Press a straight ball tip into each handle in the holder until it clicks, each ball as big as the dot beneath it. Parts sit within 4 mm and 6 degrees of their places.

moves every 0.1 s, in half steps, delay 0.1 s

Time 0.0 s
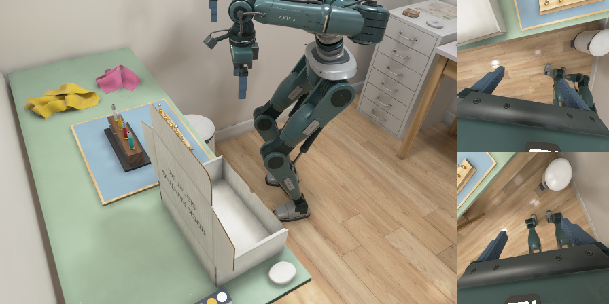C542 R488629575500600500490500600110e498584650 L509638477499600500491500600110e584589466

hold
B501501501
B504504503
B507508507
B511512510
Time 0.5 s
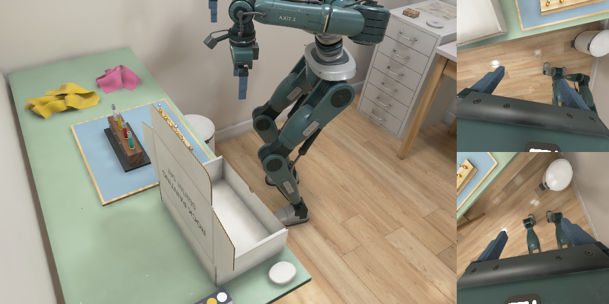C542 R487629573500600500489500599110e496584647 L509638474499600500490500600110e584589464

B514516513
B517520516
B520524520
B523527522
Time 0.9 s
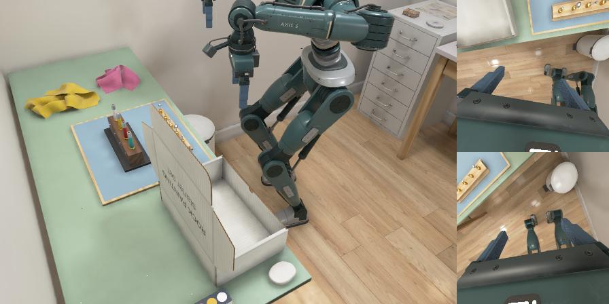C542 R482629559500600500484500599110e488584633 L509638461499600500486500599110e584589455

B525530525
B527532526
B529534528
B531536530
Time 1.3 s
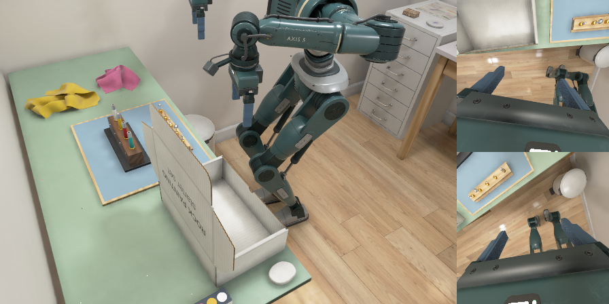C542 R476629535500600500477500597110e475584610 L510638440499600500478500597110e585589440

B532538531
B532538531
B533539532
B533539532
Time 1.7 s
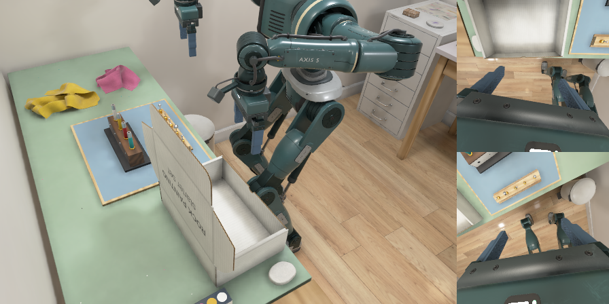C542 R470629506500600500467500595110e463584581 L514638415499600500468500595110e588589422

B532538532
B531537531
B531536530
B529535528
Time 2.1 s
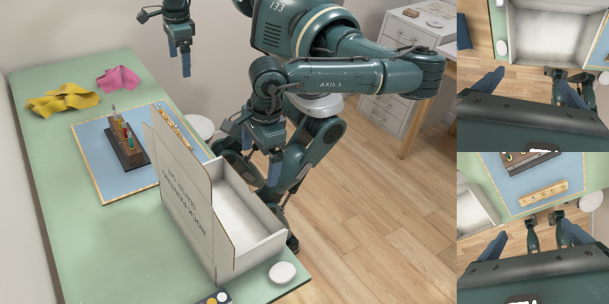C542 R468629477500600500458500591110e453584551 L519638391499600500460500591110e593589405

B527533526
B525530524
B523526522
B520523520
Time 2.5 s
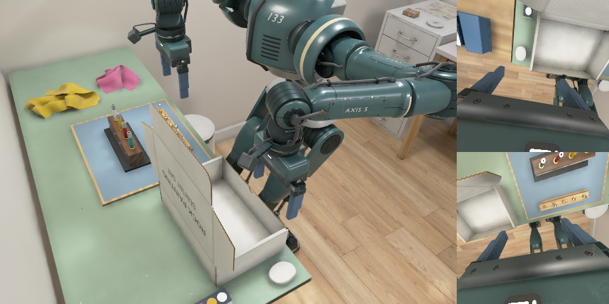C542 R467629454500600500452500588110e447584526 L526639371499600500453500588110e598589391

B517520517
B514516513
B511512510
B508508507
